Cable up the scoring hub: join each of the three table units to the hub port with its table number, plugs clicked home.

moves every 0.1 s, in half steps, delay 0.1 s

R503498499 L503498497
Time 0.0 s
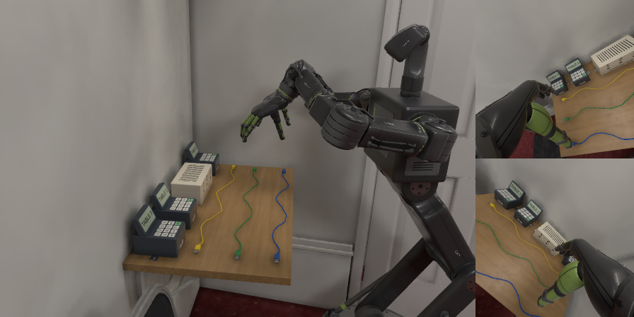C522 R534616637500600500400500495096t515488623i521606624m504606625r487607622l472604602e586608696 L520604560500600500600500505096t515512623i521394624m504394625r487393622l472396602e563575489

B504502498
B513505492
R498498495 B525510484
B536514478
B544518473
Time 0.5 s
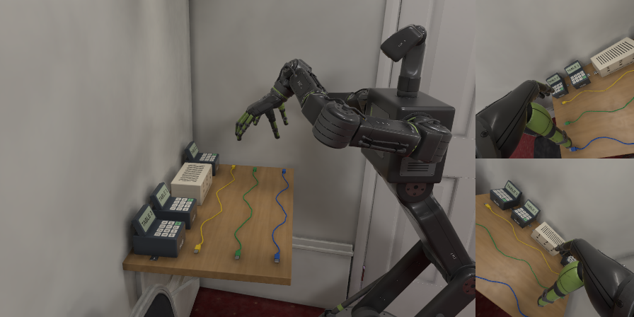C522 R528615638500600500400500500096t515488623i521606624m504606625r487607622l472604602e582609694 L511603561499600500600501500096t515512623i521394624m504394625r487393622l472396602e550575488

B548519471
B547519471
B542516475
B534513479
L512492503 B523509485
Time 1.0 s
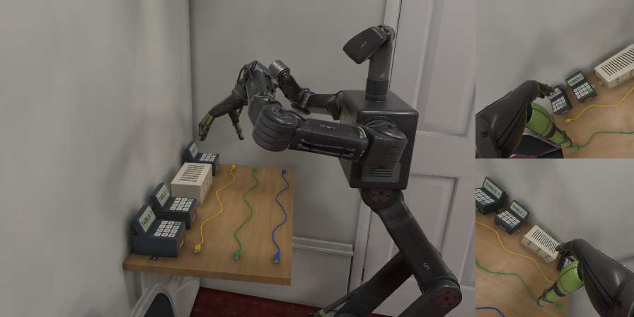C522 R509616638501600500400501510096t515488623i521606624m504606625r487607622l472604602e571608689 L485604564500600500600500490096t515512623i521394624m504394625r487393622l472396602e519575487

B510504493
hold
hold
hold
hold
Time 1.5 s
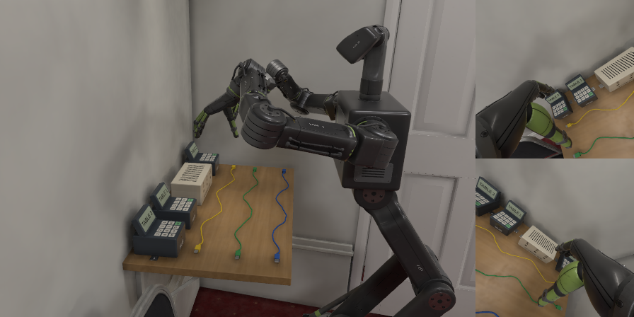C522 R510615639500600500401500511096t515488623i521606624m504606625r487607622l472604602e570608689 L484603565500600500599500489096t515512623i521394624m504394625r487393622l472396602e515575488

hold
hold
hold
hold
hold
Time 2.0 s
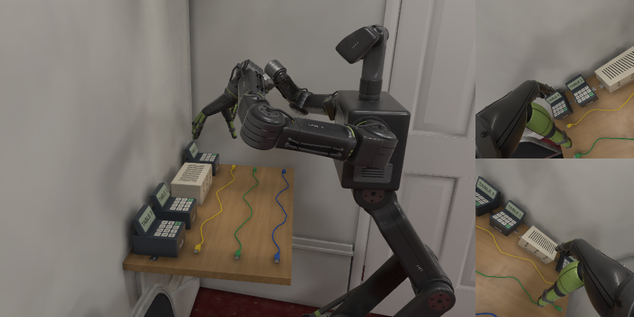C522 R508615639500600500401500511096t515488623i521606624m504606625r487607622l472604602e570608689 L483604565500600500599500489096t515512623i521394624m504394625r487393622l472396602e515575488

hold
Li499500500m500504500
Li498500500m500524497r500516501l500505502
Li496500500m501550480r500544493l502529507
Li495500500m502554456r502561465l506557491
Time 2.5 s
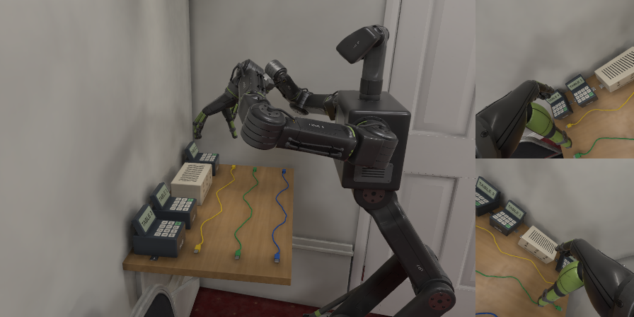C522 R508616639500600500401500511096t515488623i521606624m504606625r487607622l472604602e570608689 L483604565500600500599500489088t515512623i519394624m504423620r487414622l472406607e515575488

Lm502533457r503546448l507557463
Lm501511475r502518458l504531455
Lm500502493r501503482l501507469
Lm500501495r500500497l500500490
Lr500500498l501500498
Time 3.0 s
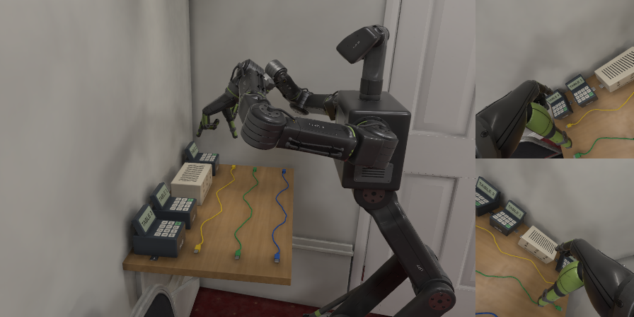C522 R508616639500600500401500511096t515488623i521606624m504606625r487607622l472604602e570608689 L483604565500600500599500489071t515512623i515396624m506456577r490460570l478462562e515575488

Ri499500500m500496500 Lr500499497l501500498
Ri497500500m500476497r500484501l500495502 Lr500500498
Ri496500500m501450480r500456492l502471507 Lr500500498
Ri495500500m502446456r502439465l506443491
Rm502467457r503454448l507443463 Lr500500499l500499499
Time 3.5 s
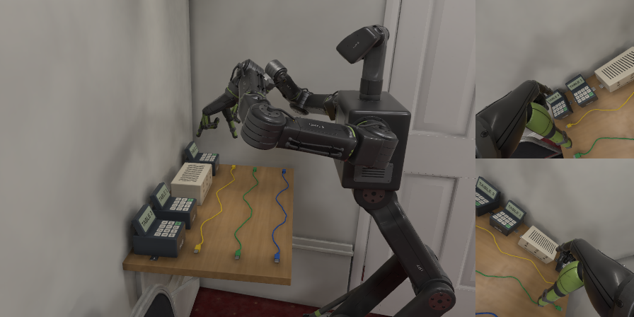C522 R508616639500600500401500511077t515488623i517605624m505555603r488559610l474570608e570608689 L483604565500600500599500489071t515512623i515396624m506457574r490459567l479462560e515575488

Rm501489475l504469455
Rl500493469
Rm500499495l500500490
Rr500501496l501500495
Rr500501496l501501497
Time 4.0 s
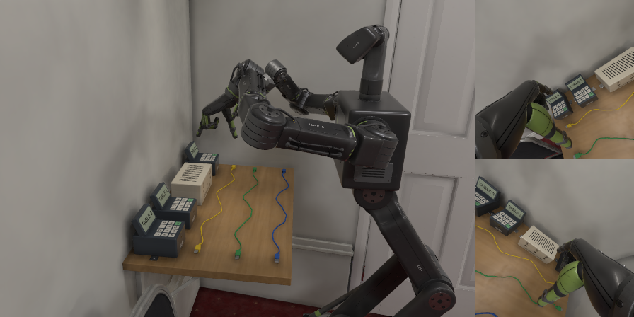C522 R508616639500600500401500511072t515488623i515605624m506544575r490540569l479538562e570608689 L483604565500600500599500489071t515512623i515396624m506457574r490460567l479461560e515575488

R501498494498500499500r500500498l501500498
R498500486493498501500r500500499l500500499
R494502475487498500500
R492504465478496499500
R488504455470496499500
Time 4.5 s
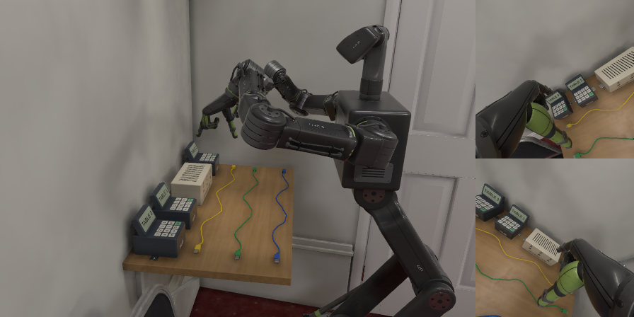C522 R507616634501599490400502509072t515488623i515605624m506544574r490540566l479539559e569610688 L483604565500600500599500489071t515512623i515396624m506457574r490460567l479461560e515575488

R487502443461496498500l500500501
R484498433455496497500
R482494428446498497500e496528489
R484486424437500493500
R484476424430502490500
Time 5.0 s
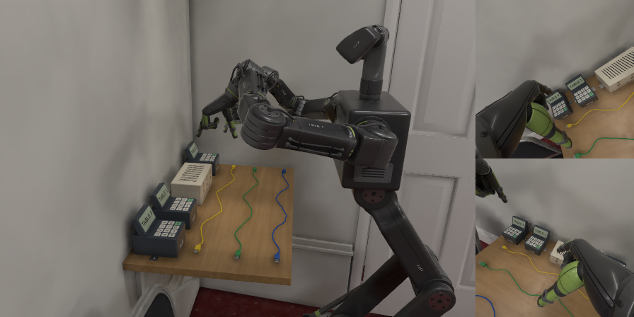C522 R502615615505584446400509504072t515488623i515605624m506544574r490540566l478539560e567618685 L483604565500600500599500489071t515512623i515396624m506457574r490460567l479461560e515575488

R481466427423504486500e497548479
R476456436415508483500e503548479
R472444452408512480500e506554477
R464438473402514475500e509558471
R456434500395516469500e514562469
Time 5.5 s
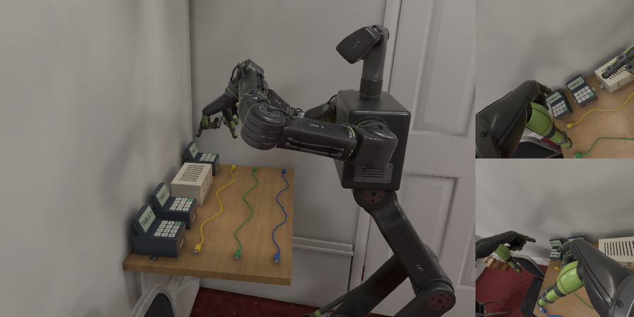C522 R494600598508517402404527497072t515488623i515605624m506544574r490540566l478539560e567632679 L483604565500600500599500489071t515512623i515396624m506457574r490460567l479461560e515575488

R449438529391520465500e520564467
R445450558388520462500e524564463
R444466584384520460500e530564459
R448490608381520458500e535564457
R452522628378520455500e541564453
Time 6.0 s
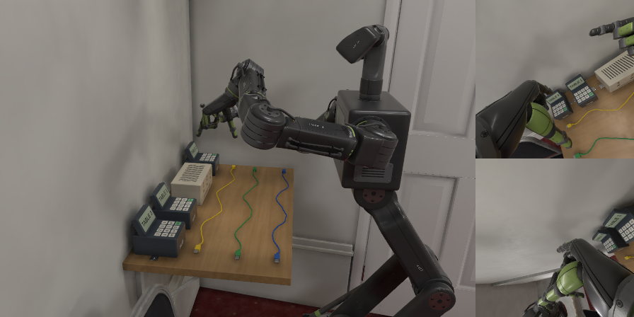C522 R480586615483430430414545475072t515488623i515605624m506544574r490540566l478539560e573645671 L483604565500600500599500489071t515512623i515396624m506457574r490460567l479461560e515575488

R457560641376522454500e545560450
R466600645375526451500
R481640643378528449500
R503662633384530451500e556538455
R524664619391530454500e554528468
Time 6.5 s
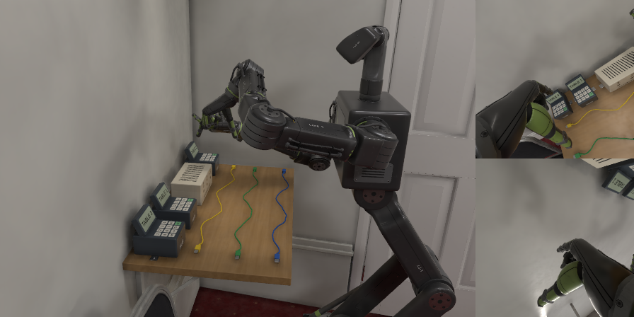C522 R469617662439434545424532443072t515488623i515605624m506544574r490540566l478539560e589662657 L483604565500600500599500489071t515512623i515396624m506457574r490460567l479461560e515575488

R543644603399530460500e549512489
R557612588409530469500e542498510
R563576573419528476500e535486525
R563552560427528482500e528478535
R560534543437528484500e522474539
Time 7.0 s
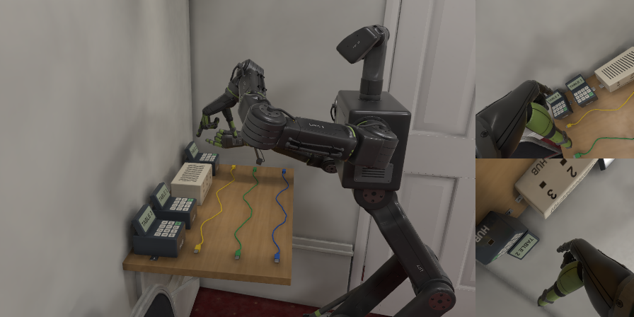C522 R484649687449510585415506448072t515488623i515605624m506543574r490540566l478539560e601661661 L483604565500600500599500489071t515512623i515396624m506457574r490460567l479461560e515575488

R559524529443526485500e520474538
R556520517449524487500e517474534
R553516509455522488500e515476529
R549512503462520487500e512476526
R546508497468518488500e509478524
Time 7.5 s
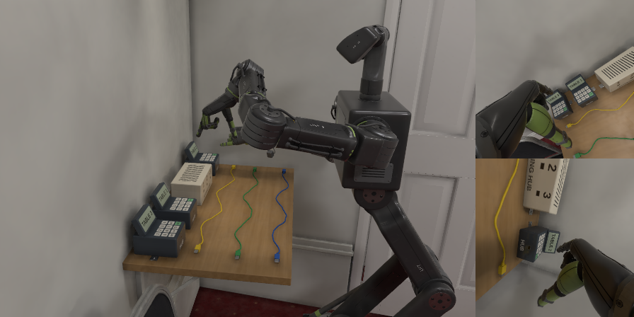C522 R499657692471554579406497467072t515488623i515605624m506543574r490540566l478539560e606654669 L483604565500600500599500489071t515512623i515396624m506457574r490460567l479461560e515575488

R539506496474516490500e508480521
R532504493480514491500e505484518
R525502494484510492500e503488512
R520500494489508495500e503490508
R513498495493506497500
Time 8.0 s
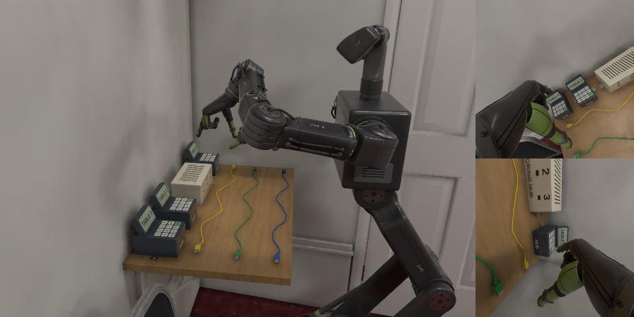C522 R508659691484570570402499478072t515488623i515605624m506544574r490540566l478539560e609650673 L483604565500600500599500489071t515512623i515396624m506457574r490460567l479461560e515575488

hold
hold
R501498498
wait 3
R503496497
hold
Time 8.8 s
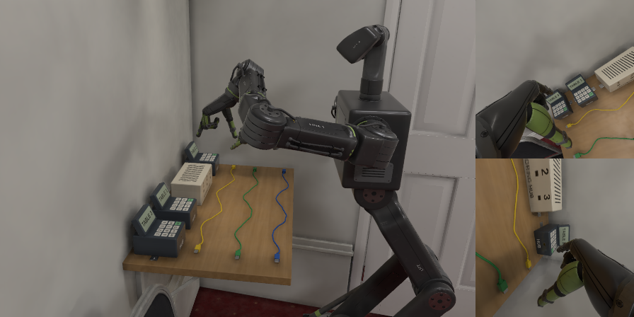C522 R508659691485571569402500479072t515488623i515605624m506544574r490540566l478539560e608649674 L483604565500600500599500489071t515512623i515396624m506457574r490460567l479461560e515575488

R502496496
R502496496
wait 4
L501500498
L499506497497502501500
L498514499494506504500e494520504
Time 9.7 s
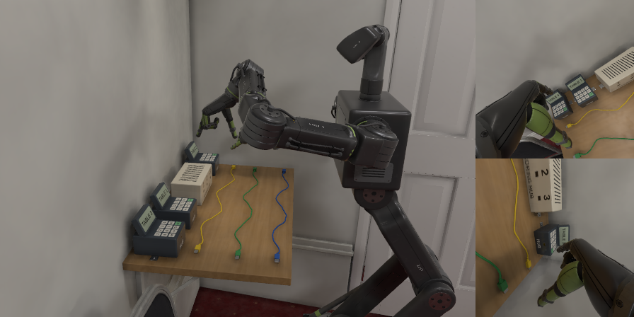C522 R509659690485571569402500479072t515488623i515605624m506543574r490540566l478539560e608649674 L483605565500600499599500489071t515512623i515396624m506457574r490460567l479461560e515575488

L496524500493512506500e491534505
L492534503490516507500e490544508
L492544503487518509500e489556510
L493550506484520510500e489564515
L494556504483522512500e492574514
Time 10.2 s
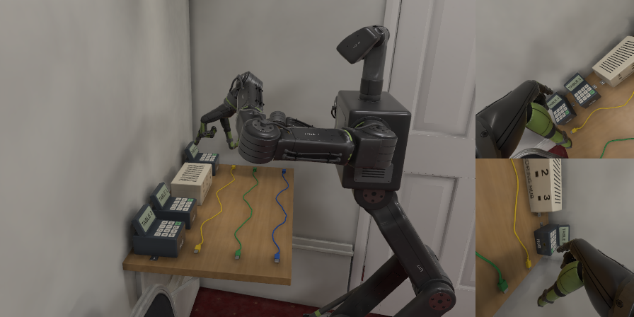C522 R509659690485571569402500479072t515488623i515605624m506543574r490540566l478539560e608650674 L480615566492599489596505474071t515512623i515396624m506457574r490460567l479461560e512588490

L494560504483524514500e497586512
L497562503483524514500e502596514
L500564500482522516500e509596515
L503564497480520515500e516600514
L507560494480518515500e525602518
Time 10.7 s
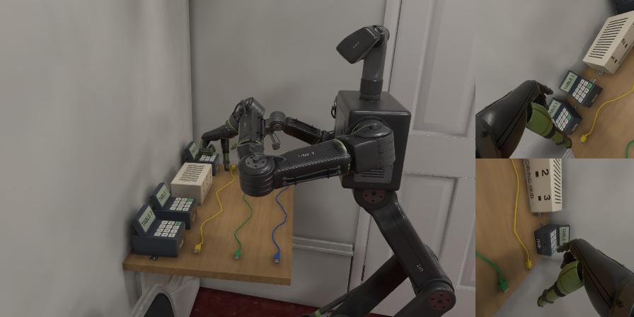C522 R509659690485571569402500479072t515488623i515605624m506543574r490540566l478539560e608650674 L478631566477594476588510454071t515512623i515396624m506457574r490460567l479461560e512608493

L511560490480514515500e534604513
L515556483480510515500e541600512
L519550478479508512500e547594513
L521546474480506511500e552588511
L521544468481502509500e557580511
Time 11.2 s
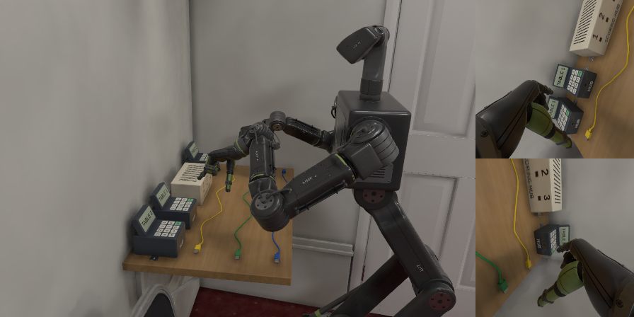C522 R509659690485571569402500479072t515488623i515605624m506543574r490540566l478539560e608650674 L481647561462584461581510442071t515512623i515396624m506457574r490460567l479461560e525640497

L522540466479498508500e558570509
L525534465480498506500e556560508
L525530465483496503500e552552506
L524524467484496501500e546542506
L520518472487496500500e539530507
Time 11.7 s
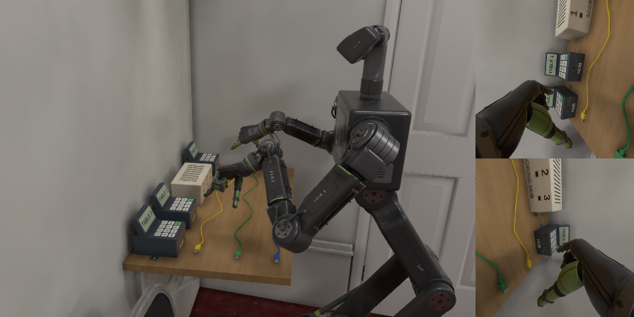C522 R509659690485571569402500479072t515488623i515605624m506544574r490540566l478539560e608650674 L487656552459574446582503443071t515512623i515396624m506457574r490459567l479461560e540656498

L516514479489496499500e531522505
L512508483493498501500e520514505
L507504490497498501500
hold
hold
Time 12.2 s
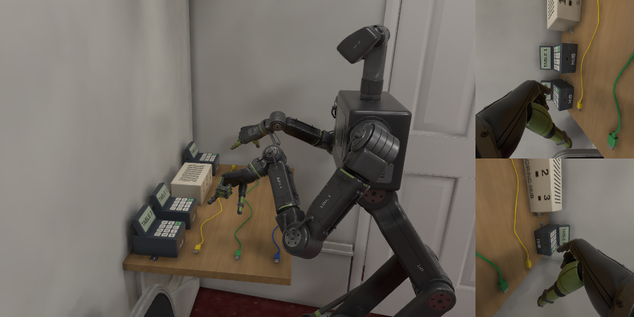C522 R509659690485571569402500479072t515488623i515605624m506544574r490540566l478539560e608650674 L489659548461571441583500444071t515512623i515396624m506457574r490460567l479461560e545660499

hold
hold
hold
L503496497
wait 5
Re494516484
R501496498e487538461
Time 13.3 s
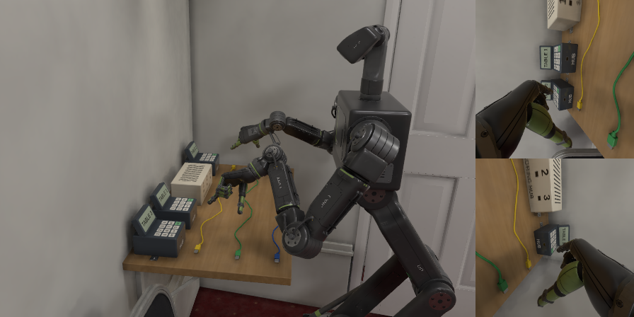C522 R509659690485571569402500479072t515488623i515605624m506543574r490540566l478539560e608651672 L489659548461571441583500444071t515512623i515396624m506457574r490460567l479461560e545659499

Re480548449
Re477546445
Re474544442
Re470538440
Re477528454
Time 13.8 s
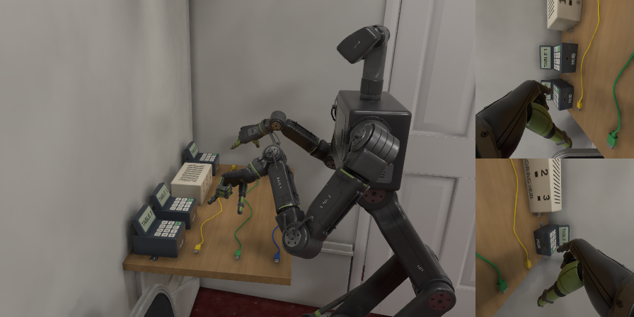C522 R509659690485571569402500479072t515488623i515605624m506543574r490540566l478539560e601663657 L489659548461571441583500444071t515512623i515396624m506457574r490460567l479461560e545659499

hold
R503496499
hold
hold
hold
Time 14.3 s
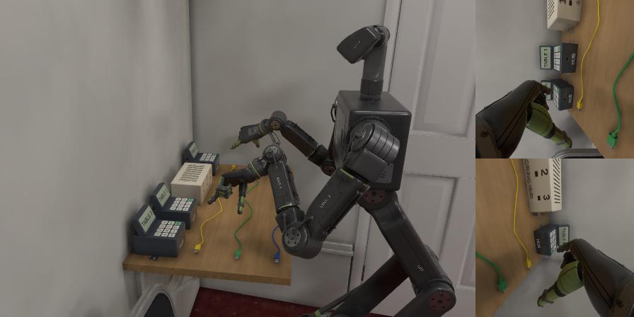C522 R509659690485571569402500479072t515488623i515605624m506543574r490540566l478539560e600664655 L489659548461571441583500444071t515512623i515396624m506457574r490460567l479461560e545659499

hold
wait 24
R497506503t500505502i500490502 L496506494t500495501i500505501
R492518507t500512502i500483502 L489516491t500488501i500512501
R489524510500504500500t500512501i500484501 L483522490500496500500t500486501i500511500
R489526510502510501500t500512500i500489500 L479524488500492500500t500487500i500507499
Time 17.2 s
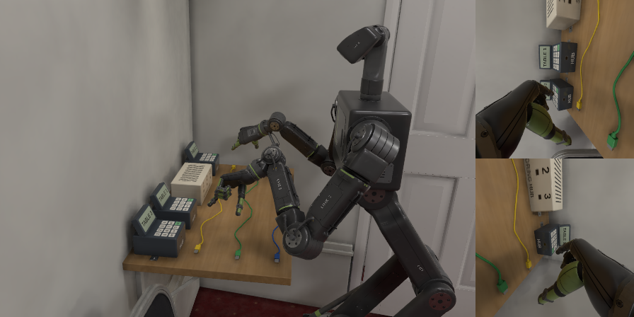C522 R508661691485571569402500479061t515493624i515595626m506543574r490540566l478539560e600664655 L488660547461571441583500444061t515506624i515403626m506457574r490460567l479461560e545660498

R489524510502514501500t500509500i500489500 L478524490500490500500t500488500i500509499
R489520510500516500500t500511500i500489500 L481522489500486500500t500487500i500512500
R489518510500516500500t500511500i500489500 L482520492499484502500t500488500i500512500
R490518508502516501500t500509500 L482520492499484502500t500489500i500512500
R490518508502516501500t500509500i500494500 L482520492500486500500t500491500i500510500
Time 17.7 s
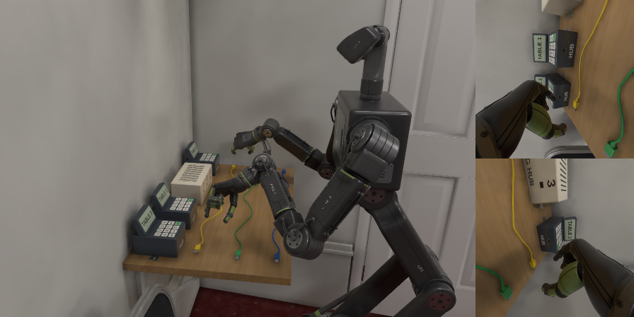C522 R504669695496571570400500493031t515513625i515575626m506543574r490540566l478539560e595667649 L482668545469570436590500456030t515484624i515422625m506457574r490460567l479461560e546660500

R489516510500516500500t500509500i500495500 L481520489500486500500t500493500i500505500
R488516512500518500500t500503499i500493499l500500499 L481518489500484500500t500498500i500503500
R487516514502518501500t501517496i502479495m500500498r500500498l501501498 L479518488502484501500t500501500
R487514514502516501500t500505499i500494499m500501500r500500499l501500500 L478516490501484503500t501494498i501509498m500500499r500500498l500500499
R485512513500516500500t501516496i502489496m500500498r500500498l500500499 L478516490499484502500t500499500i500501500m500500501r500500499l500501500
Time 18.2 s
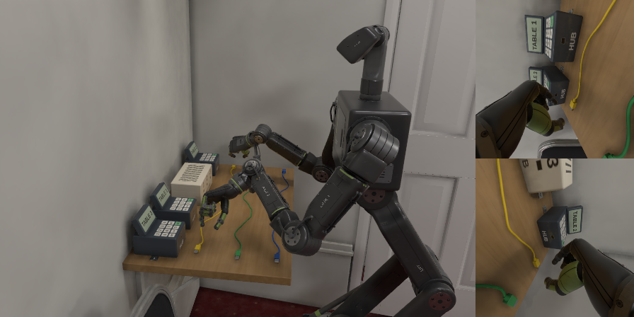C522 R501674699507571571400500510008t516528623i516558623m506543573r490540565l479539559e587668645 L476674542478571433595500469019t515477624i516430625m506457574r490459566l479461560e545660504

R484510515500516500500t499495502i499512503m500500501r500500501l500500501 L478516490500486500500t500493499i500506499m500500499r500500499l500500499
R484512515502516501500 L477514487500486500500t499502501i499496501m500500501r500500501l500500501
R485512513502516501500t499491502 L479512488500488500500
R485510513502512501500i499504500m500500501 L481512489500490500500
R488508512500506500500 L484510491t500501500
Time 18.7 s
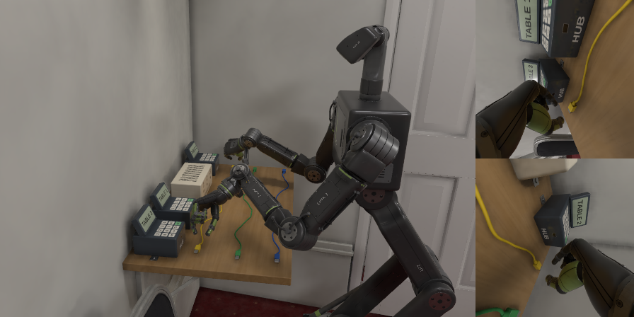C522 R497678703517570569403500525016t515525624i515569626m506544574r490540566l479539560e579666643 L470678539488570430598499482016t515475624i515431625m506457574r490460566l479461560e542659508

R493506510 L490508493
R497502505 L495502496
hold
L502498496
hold
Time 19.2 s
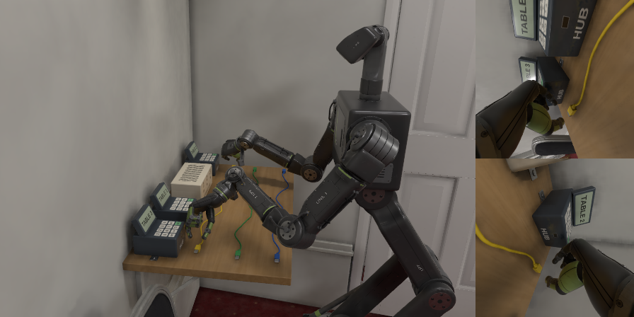C522 R495680705519571568403500526017t515525624i515569625m506544574r490540566l479539560e578666643 L468680538489570430599500484017t515476624i515431626m506457575r490460566l479461560e542658508

hold
hold
R503516499500496500500 L503516497502498501500
R504534500500492500500 L504534495
R504536500500492500500 L504536495
R504528500t500504500i500495500 L503528497t500495500i500505500
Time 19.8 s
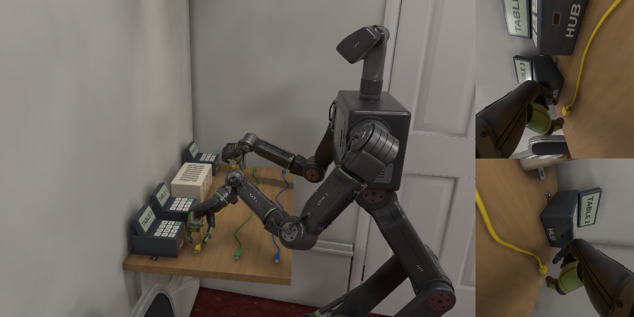C522 R495686706516571569402501522017t515525624i515569625m506544574r490540566l479539560e581667644 L468686538489571430599500485017t515476624i515431626m506457575r490460566l479461560e544660508

R503520499501498503500 L503520499
R502512496t500504500i500495500 L501512498t500495500i500506500
R501504498t500504500i500495500 L501504498t500496500i500506500
Ri500495500 Lt500496500i500506500
Rt500503500i501495500 L503498499t500496500i501506500
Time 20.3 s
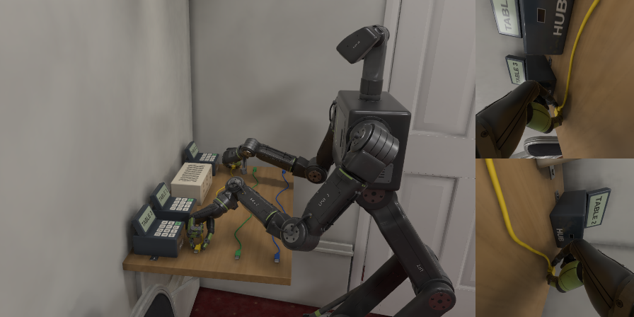C522 R495689706514571569402499521007t515530624i515562626m506544574r490540566l479539560e582667643 L468689538489571430599500485006t515469624i515439626m506457575r490460566l479461560e545660508

Rt500503500i501494500 Lt500498500i500503500
Rt500504500i501494500 Lt500495499i501507498m500500499r500500499l500500499
Rt500503499i500495498 Lt501489496i502512495m500500497r500500497l501500497
R503494497500498500500t501508497i501491496m500500497r500500498l500500498 L501496498t502484494i503516493
R503476497500494500500r500500497 L501484498500504500500i503515494m500500497r500500497l501499497
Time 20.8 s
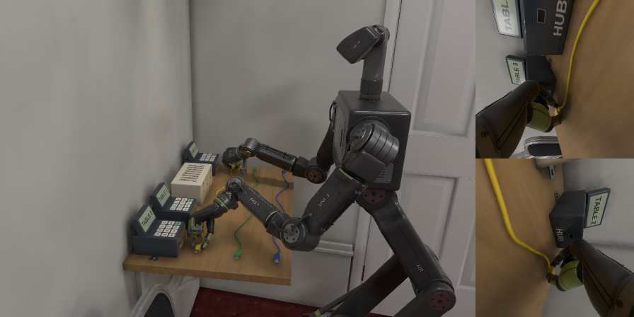C522 R495689706514571569402499520005t515531624i516558625m506544574r490540566l479539559e582667643 L469689538489571430599500484003t515468624i516442625m506457572r490460564l479461558e545660508

R502456496500486500500t501507498i501494498m500500497r500500497l501500497 L503472497499512502500t502484495m500500497r500500497l501500497
R505448489500476500500m500500497r500500497e520494524 L504474495502522501500m500500497r500500497l500500498
R507452481500468500500m500500497r500500497l501500498e530494529 L506484496502532501500m500500497r500500497l500500498e505498452
R506460472500464500500m500500497r500500497l500500498 L506490496500536500500
R504468462500462500500t501508498i501493498m500500497r500500497l500500498 L504492495500536500500m500500497r500499497l500499498
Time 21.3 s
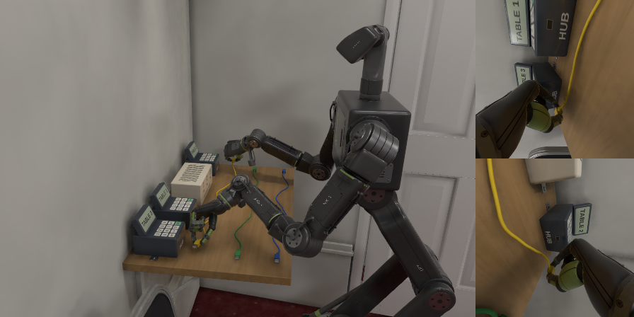C522 R495679703500570571400499501005t515532624i516558625m506544569r490540561l479539556e587666648 L469684538475571434594501466003t515467624i517442625m506456568r490460560l479460554e546660501

R504472458500462500500t501510497i502491497m500500497r500500497l500500498 L504492495500536500500
R504476458500462500500t501511497i502489496m500500497r500501498l500501498 L504490495500536500500m500500497r500499498l500499498
R503482455498462499500t501512497i502488496m500500497r500501498l500501498 L507490494500536500500
R500490452498462499500t501514496i502486495m500500497 L505492494501534498500m500499498r499499498l500499499
R500494452500462500500m500501498r499501499l500501499 L505492494503534499500
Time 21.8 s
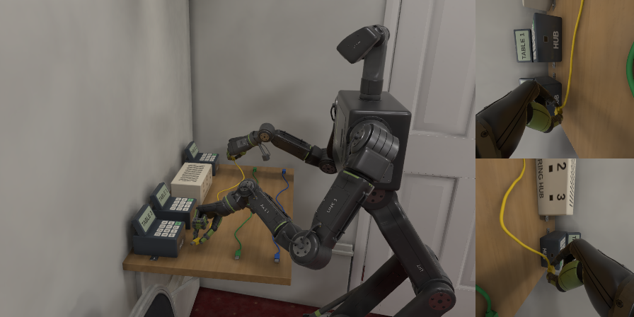C522 R495673690473570566408500462004t515532624i516558625m507544564r491541557l479540552e599661659 L469682538453571447575500434003t515467624i517442625m506456564r490458557l478459552e549658483

R499498453500462500500r499501499l500501499 L503490493502536501500
R498498453500462500500 L506492492500536500500
R499498453498464499500t502513496i502487495r500501499l500501499e516480527 L506492492500536500500
R499498455497464501500t502514496i502486495r500502499e512478527 L507492490502536501500
R497498454499462502500t502512497i502488496e510474531 L505492489503536499500
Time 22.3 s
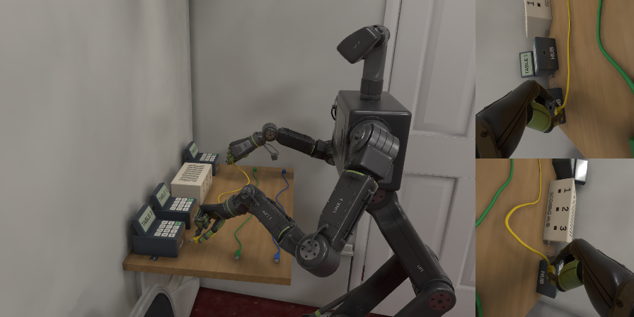C522 R493673677452570552426500432004t515533624i516558625m507545563r490542556l478542551e605656667 L470680537438570466548501413004t515467624i517442625m506455564r490458556l478458551e550651468

R499498455500462500500t501510497i501490496e504472530 L507494490501536498500
R499500455500462500500t501512497i501488496 L507494490500536500500
R497504454500462500500t502513496i502486495 L506494487500536500500
R496508456498462499500t501512496i502488496 L506496487501536498500t503484495m500500499r500499500
R492512459498462499500t502510497i502489496 L503496488501536498500
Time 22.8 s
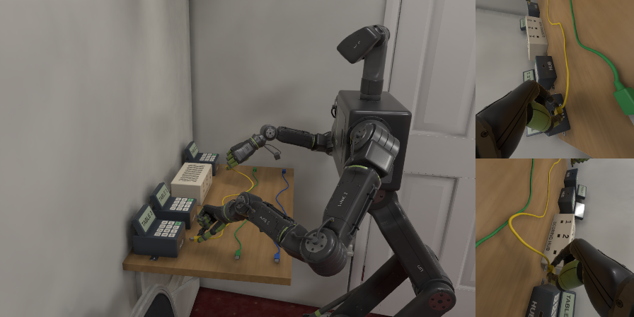C522 R491674664437570532455500411004t515533624i516559625m507545563r490543556l478542551e604649675 L471679535430571489516500401004t515467624i517442625m506455563r490458556l478458551e549638455

R492516461500462500500t502512496i502488495 L502496490500536500500
R484516464500462500500t501513496i502486495 L499498493500538500500
R477514469499466502500t501514496 L494500495501534498500
R472510479499478502500t501513496i502487496 L482502501503522499500
R473508487500490500500t501511497i502489496 L479504508
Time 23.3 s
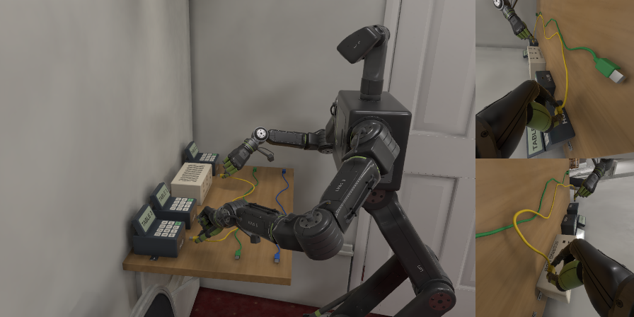C522 R486678656430570513482500402004t515533624i516559625m507545563r490543556l478542551e597648676 L469678534430571509488500401004t516467624i517442625m506455563r490457556l478458551e544625450

R483502494500496500500t501506499i501493498m500500499 L488502508500504500500
Rt501505499i501494498m500499500 L498498504
Rm500500501r500500501l501499501
hold
hold
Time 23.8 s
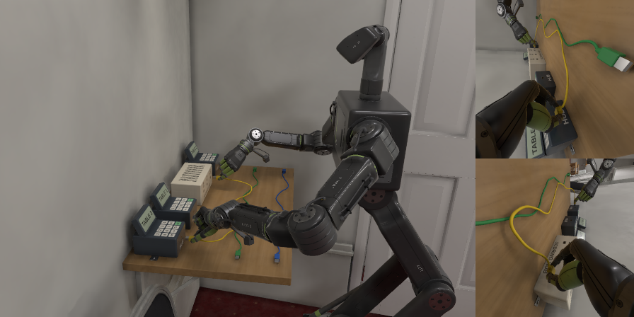C522 R483679654429570511485500401005t515532624i516559625m507545564r490543557l478541551e592649674 L467679536430570511485501401004t516467624i517442625m506455563r490457556l478458551e541623452

hold
hold
R502500501 L502500501
hold
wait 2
R495496497499500497500 L492496503500498500500
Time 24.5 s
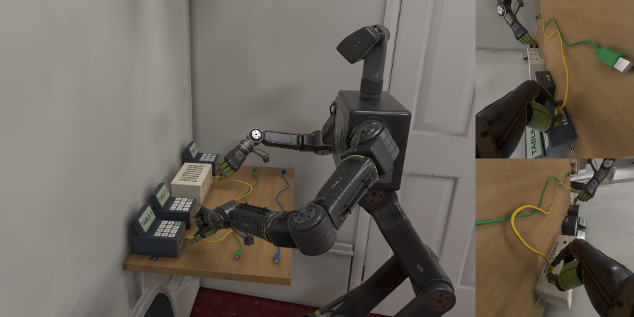C522 R483679655429570511485500401005t516532624i516559625m507545564r490543557l479541552e592649674 L466679536430570511485501401004t516467624i517442625m506455563r490457556l478458551e541623452

R487494494498498495500 L484494506500496500500
R487494494498498495500 L484494506e486496511
R493498497499500497500 L491496505
R495498497 L496496505
R495498497 L497498503
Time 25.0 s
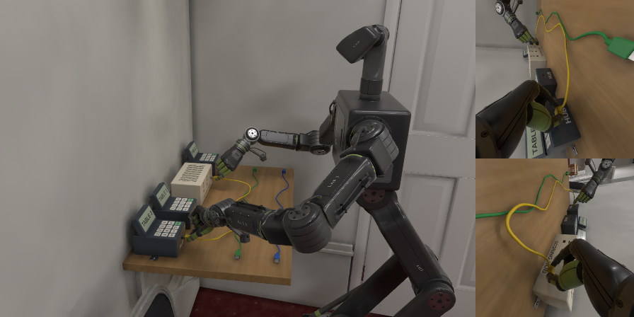C522 R480679654431572509486499401005t516532624i516559625m507545564r490543557l479541552e588649674 L463679537430571510487501401004t517467624i517442625m506455563r490457556l478458551e539623454

R494496499 L493498501
R491498500 L490498502
Rt500508497
Rt499509497i501492498
Rt499508498i501494499 L496498500
